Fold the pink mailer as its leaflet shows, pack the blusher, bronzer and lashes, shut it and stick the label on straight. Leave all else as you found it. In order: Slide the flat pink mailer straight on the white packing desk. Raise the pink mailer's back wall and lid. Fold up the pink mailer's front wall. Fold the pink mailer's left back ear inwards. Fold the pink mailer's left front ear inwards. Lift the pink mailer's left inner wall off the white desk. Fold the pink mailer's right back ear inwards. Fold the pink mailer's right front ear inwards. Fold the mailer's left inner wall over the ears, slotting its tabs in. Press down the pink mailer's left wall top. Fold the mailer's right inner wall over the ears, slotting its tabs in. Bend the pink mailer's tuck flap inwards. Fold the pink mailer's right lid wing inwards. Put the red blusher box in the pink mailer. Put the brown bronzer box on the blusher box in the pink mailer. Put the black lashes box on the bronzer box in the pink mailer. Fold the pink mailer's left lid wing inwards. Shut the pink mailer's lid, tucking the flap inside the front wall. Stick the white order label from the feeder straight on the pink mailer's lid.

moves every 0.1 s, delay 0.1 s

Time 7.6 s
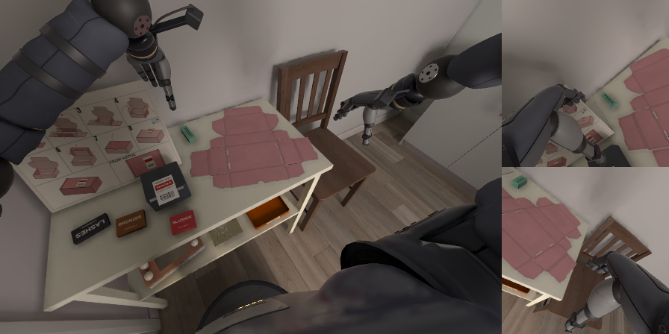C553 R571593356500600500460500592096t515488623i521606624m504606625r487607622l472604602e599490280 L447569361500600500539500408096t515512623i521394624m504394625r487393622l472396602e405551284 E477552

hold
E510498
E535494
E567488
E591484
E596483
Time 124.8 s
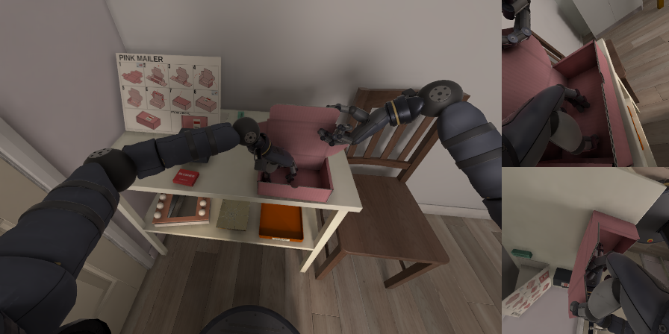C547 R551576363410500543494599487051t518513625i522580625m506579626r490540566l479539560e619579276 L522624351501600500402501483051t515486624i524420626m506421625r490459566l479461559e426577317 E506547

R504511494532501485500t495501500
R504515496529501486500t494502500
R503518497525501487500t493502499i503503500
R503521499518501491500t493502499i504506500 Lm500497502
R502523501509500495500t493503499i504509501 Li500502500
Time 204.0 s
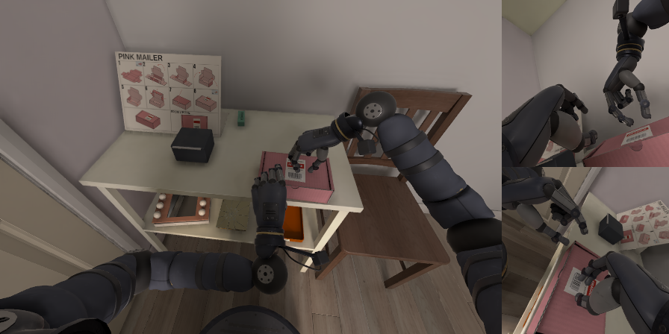C547 R541602344498600501404498527020t515530624i524565625m506565625r490540566l479539560e608588282 L516596330513530595507595469021t515478624i515428626m506457574r490460566l479461559e433623281 E506547

R550481500502513507500
R546482500502512506500i500500501e525490472
R529488500502507503500
hold
hold
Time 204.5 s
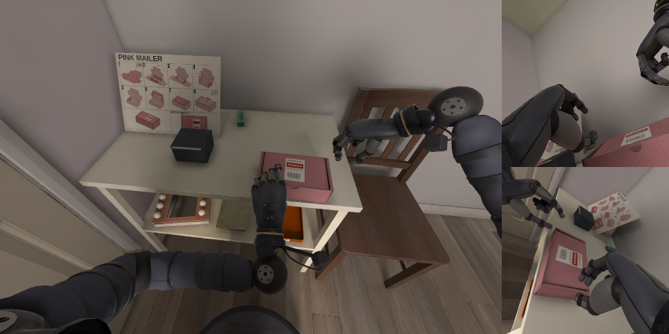C547 R564593344488599506413487547020t515530624i524564625m507564625r490540566l479539560e621584268 L516596330513530595507595469021t515478624i515428626m506457574r490460566l479461559e433623281 E506547

hold
R500500500
hold
L500500499
R500500500 L500500498
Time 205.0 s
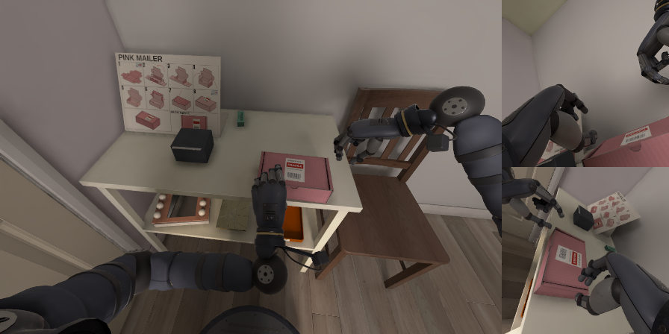C547 R565592344488599506413486547020t515530624i524564626m507564625r490540566l479539560e621584269 L516596330513530595507595469021t515478624i515428626m506457574r490460566l479461559e433624281 E506547

hold
hold
L500499500
hold
hold
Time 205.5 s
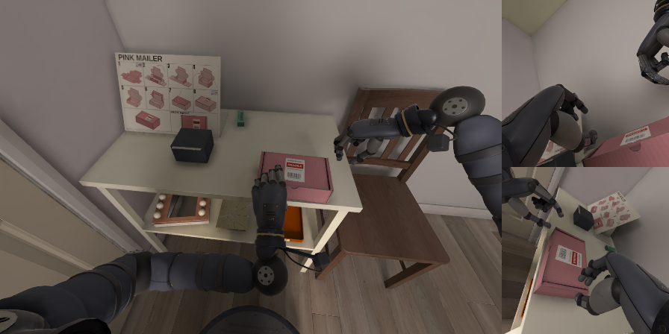C547 R565592344488599506413486547020t515530624i524564626m507564625r490540566l479539560e621584268 L516596329513530595507595469021t515478624i515428626m506457574r490460566l479461559e433624281 E506547

L500500500
hold
hold
hold
hold
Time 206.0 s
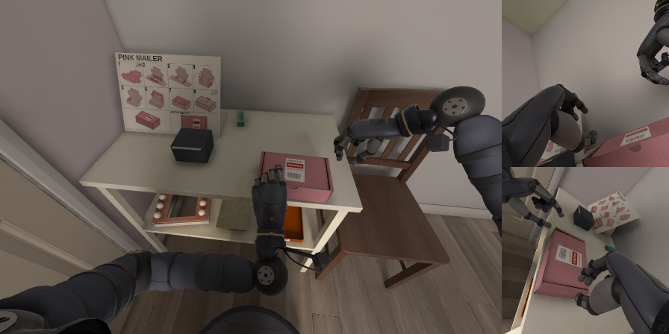C547 R565593344488599506413487547020t515530624i524564626m507564625r490540566l479539560e621584268 L516596329513530595507595469021t515478624i515428626m506457574r490460566l479461559e433624281 E506547

hold
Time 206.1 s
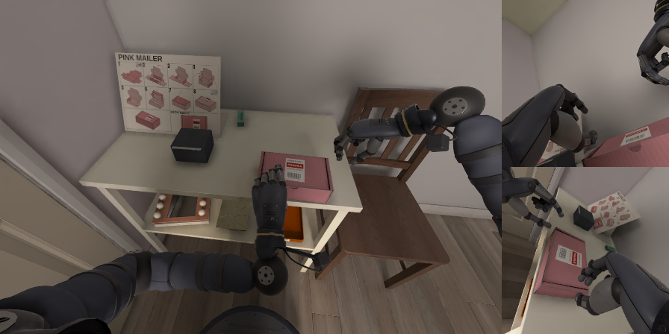C547 R565593344488599506413487547020t515530624i524564626m507564625r490540566l479539560e621584268 L516596329513530595507595469021t515478624i515428626m506457574r490460566l479461559e433624281 E506547

hold
hold
hold
hold
hold
hold
hold
hold
hold
hold
hold
L500500500
done
